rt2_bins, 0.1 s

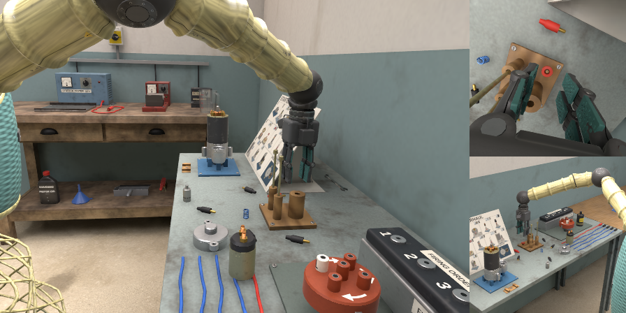R 819 -472 108, 0 1 -100, 95 -32 -1, 40. Base. Camera 242 -1064 392, 52 81 -29, 85 -53 3

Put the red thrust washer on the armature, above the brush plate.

0 127 128 121 128 128 128 164 128 128 128
